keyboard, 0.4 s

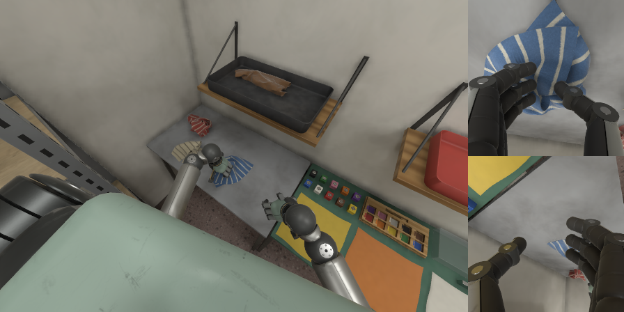R 172 664 239, -1 87 49, -92 18 -34, 49, tips 0 -35 145, 23 34 147, 0 33 146, -23 33 146. L -61 762 452, 12 96 24, -92 2 39, 21, tips 0 19 143, 23 -20 146, 0 -19 146, -23 -20 146. Base. Head 23 54. Camera 814, 0 81 58, 100 0 0

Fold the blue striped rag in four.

L> d46 r11 w20 k5 q11 z3 thumb 0 12 4 index 0 -5 1 middle 0 -5 1 ring 0 -4 1
